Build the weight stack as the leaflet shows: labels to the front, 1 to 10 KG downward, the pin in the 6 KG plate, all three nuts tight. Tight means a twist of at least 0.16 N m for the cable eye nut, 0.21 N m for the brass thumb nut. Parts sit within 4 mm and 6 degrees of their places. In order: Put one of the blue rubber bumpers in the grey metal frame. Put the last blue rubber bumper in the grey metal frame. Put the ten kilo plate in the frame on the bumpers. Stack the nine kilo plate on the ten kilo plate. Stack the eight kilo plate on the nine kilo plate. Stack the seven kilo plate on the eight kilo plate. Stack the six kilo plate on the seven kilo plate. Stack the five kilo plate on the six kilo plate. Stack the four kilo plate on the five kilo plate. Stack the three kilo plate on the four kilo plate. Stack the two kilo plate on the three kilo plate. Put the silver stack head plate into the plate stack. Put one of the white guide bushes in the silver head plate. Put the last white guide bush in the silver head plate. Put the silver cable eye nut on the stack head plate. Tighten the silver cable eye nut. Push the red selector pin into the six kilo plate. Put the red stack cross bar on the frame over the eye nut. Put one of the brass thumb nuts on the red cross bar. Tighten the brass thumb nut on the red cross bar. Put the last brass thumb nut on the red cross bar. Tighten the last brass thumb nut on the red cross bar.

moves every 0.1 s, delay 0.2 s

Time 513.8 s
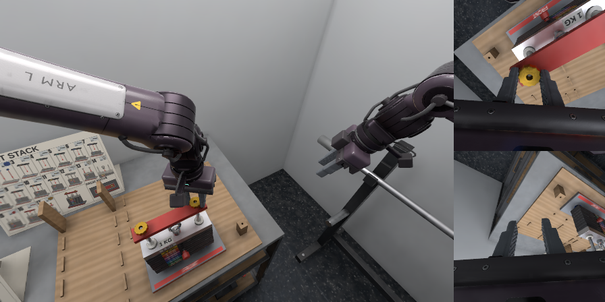C544 R565605339465592520455503411034e625554263 L479617321500600500407500537030e424505286

L498500497500557500500e502502502
L498500497500556501500e501503502
L498500497500556500500e501503502
L498500497500556500500e501502503
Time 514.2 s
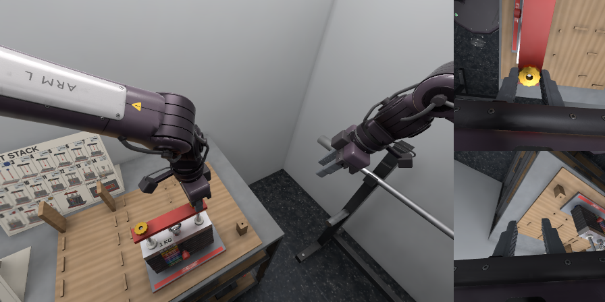C544 R565605339465592520455503411034e625554263 L479617321500600500469500595030e424506286

L498500498500556500500e503501502
L498500498500557500500e501503503
L498500498500556500500
L498500498500552500510
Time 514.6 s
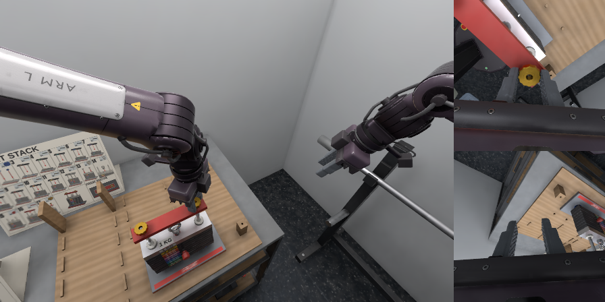C544 R565605340466592520455503411034e625554263 L479617321500600500552500585030e424506286

L498500498500532500507
L499500498500511500500
L499500499
L499499500501496500500
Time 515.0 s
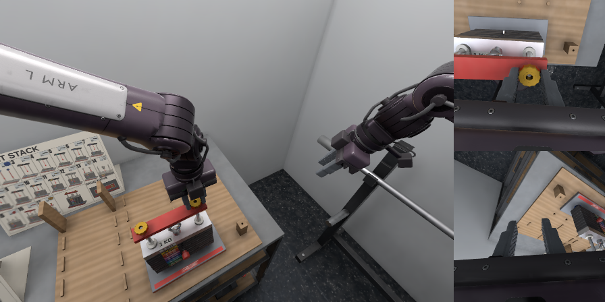C544 R565605340465592520455503411034e625554263 L479617321500600499591500541034e426504285

L499499499501475500500
L499499499500454500500
L499500499500445500500
L499500499500444500500
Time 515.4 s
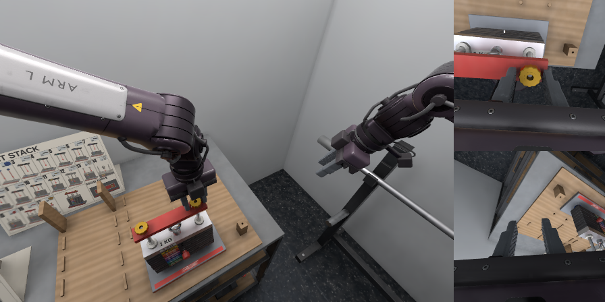C544 R565605340465592520455503411034e625554263 L479617321500600500579500562037e424506287

L499499499500444500500
L499499499500443500500
L499500498500444500500e494512506
L499500498500444500500
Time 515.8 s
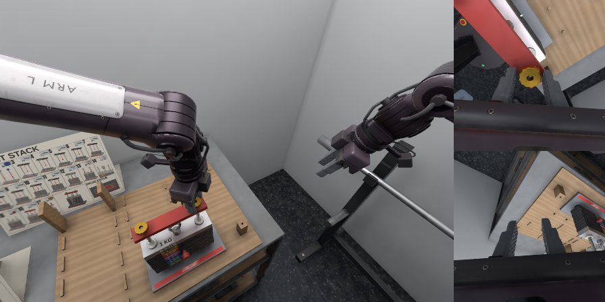C544 R565605340466592520455503411034e625554263 L479617321500600500503500600037e419512290

L499499499501444500500
L499499499501444500500
L499500498500444500500e497511506
L499500499500444500500
